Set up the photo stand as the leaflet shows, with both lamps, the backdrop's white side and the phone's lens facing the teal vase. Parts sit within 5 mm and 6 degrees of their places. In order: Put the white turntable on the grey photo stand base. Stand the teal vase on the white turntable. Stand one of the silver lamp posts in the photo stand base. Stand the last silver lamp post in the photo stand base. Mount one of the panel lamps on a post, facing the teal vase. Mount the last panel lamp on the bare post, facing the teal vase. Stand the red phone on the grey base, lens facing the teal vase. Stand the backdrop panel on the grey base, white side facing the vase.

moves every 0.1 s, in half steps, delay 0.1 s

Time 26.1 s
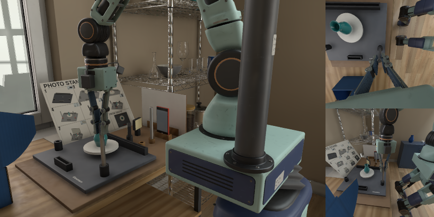C515 R454569439500600500590500456013e514438415

R500512500
R500510500
R500508500
R500506500
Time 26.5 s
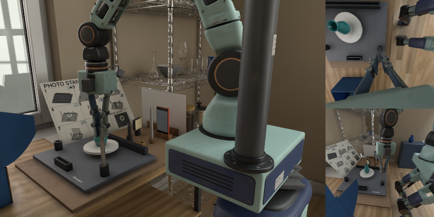C515 R454572439500600500590500456013e512439416

hold
hold
R500504500500502500525
hold
hold
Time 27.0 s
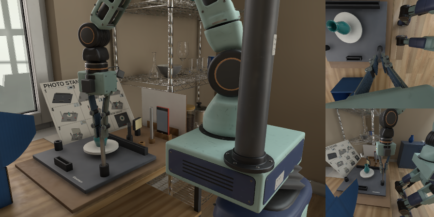C515 R454572439500600500589500455015e511439416

hold
hold
hold
hold
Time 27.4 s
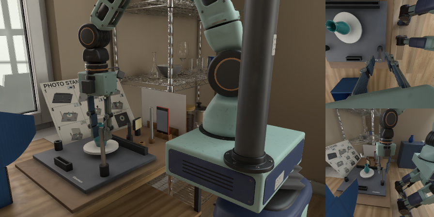C515 R454573439500600500589500455038e511439416

hold
hold
R500482500
R500462503
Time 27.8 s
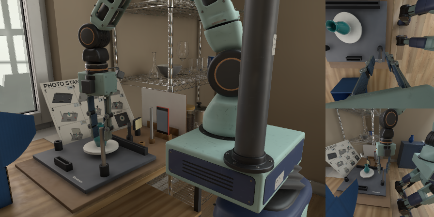C515 R454572439500600500589500455038e511439416

R506442515
R514436531
R529454565
R542482597500498500500
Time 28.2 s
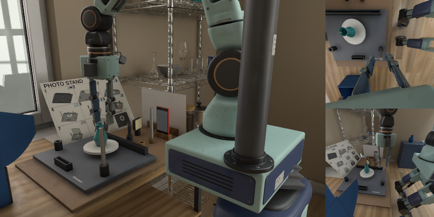C515 R457560444500600500589500455038e519436414

R548496612
R551500614
R551502614
R550502616
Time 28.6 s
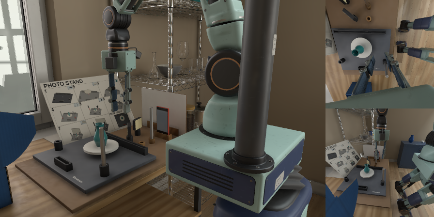C515 R467559467499600499590500456038e521437419

R551502614
R549502610
R550502613
R550504613
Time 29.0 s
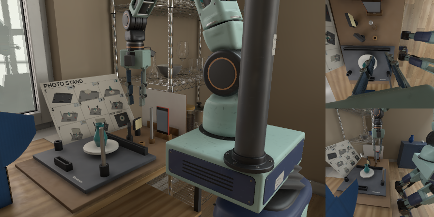C515 R480559495499600499590500456038e517441432

R546506605
R539508590
R526514562
R515520536
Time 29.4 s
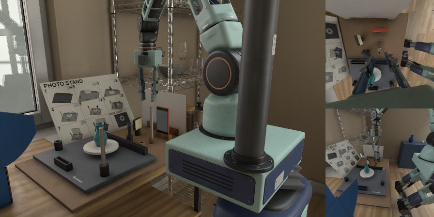C515 R488561513499600499590500456038e516445442

R506514515
hold
hold
R500500500
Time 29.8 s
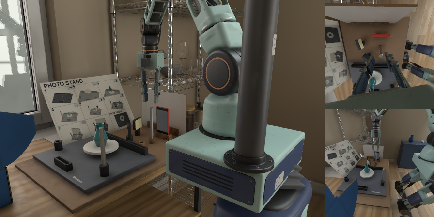C515 R490563516500600500590500456038e515447445

hold
R500504500
R502522494
R503542490
R503546492
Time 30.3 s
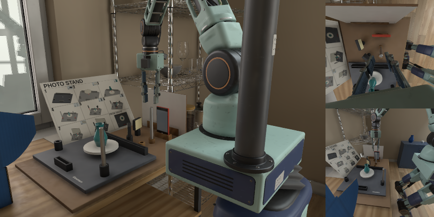C515 R490567515500600500590500456038e514448446

R501540498500500500488
R500534500
R500528500
R501516498
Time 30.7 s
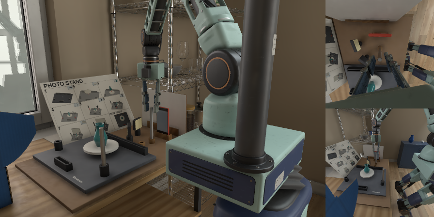C515 R490574515500600500590500456028e512450449

R500504500
hold
R500500500500500500474
hold
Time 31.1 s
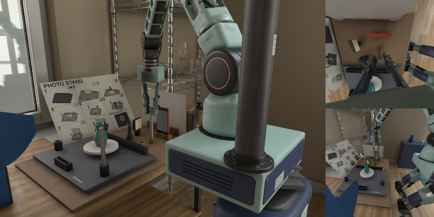C515 R490576515500600500590500456026e512451450

hold
hold
hold
hold
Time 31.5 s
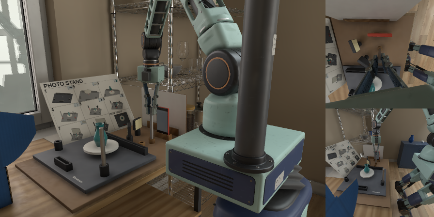C515 R490576515500600500590500456013e512451450

hold
hold
R500482500
R500464500
R500450500
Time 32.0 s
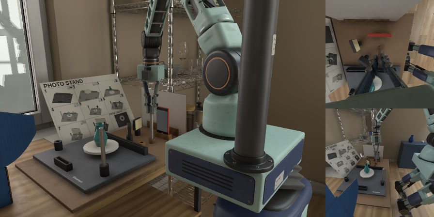C515 R490574515500600500590500456013e512450449

R496440499
R481420495
R458408489
R429428478
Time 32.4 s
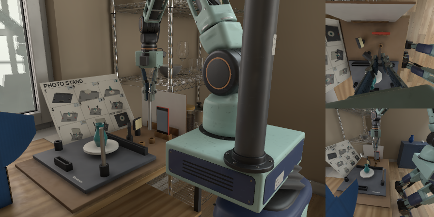C515 R487559514499600500590501456013e515446443

R403460472
R389490468
R385502466
R387508467
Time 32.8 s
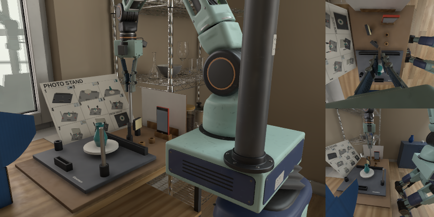C515 R466551508500600500590500456013e510446439

R387510467
R387512467499500502500
R387510464e448536508
R385508466
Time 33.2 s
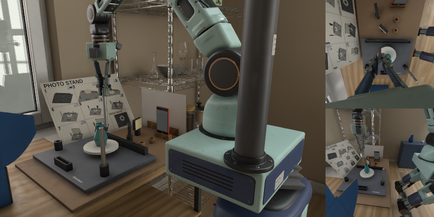C515 R441553501501600500590499456013e498452440

R389508468
R387510467
R390512467
R396514469
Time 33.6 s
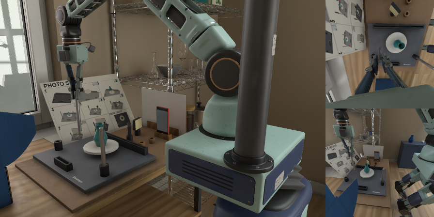C515 R417555494501600500590499456013e485463441

R411518475
R439520484
R466522492
R488514496
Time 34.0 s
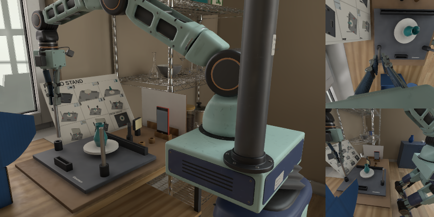C515 R400560489501600500590499456013e473477442

hold
R502500501
hold
hold
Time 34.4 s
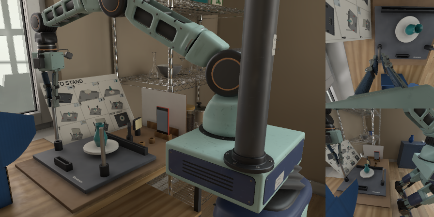C515 R399561489500600500590500456013e473478442

hold
R500502500
R502506501
R502510501
R500510503
